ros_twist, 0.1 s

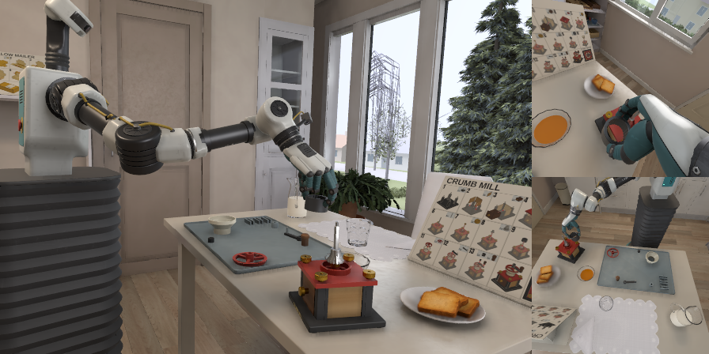R 440 -701 988, 23 10 -97, 15 -99 -6, 48, tips 16 13 124, 24 77 125, 6 77 125, -10 42 56, -22 42 51. Base. Camera -199 -1314 1143, 61 78 -12, 79 -61 3

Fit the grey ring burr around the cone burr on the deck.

twist: {linear: {x: -0.074, y: -0.193, z: 0.046}, angular: {x: -0.09, y: -0.11, z: -0.69}}
gripper: {position: 0.034}
thumb: {thumb_x: 0.000, thumb_y: 0.000, thumb_z: 0.000}
index: {index_x: 0.000, index_y: 0.000, index_z: 0.000}
middle: {middle_x: 0.000, middle_y: 0.000, middle_z: 0.000}
ring: {ring_x: 0.000, ring_y: 0.000, ring_z: 0.000}
little: {little_x: 0.000, little_y: 0.000, little_z: 0.000}
cmd_vel: {linear: {x: 0.000, y: 0.000}, angular: {z: 0.00}}
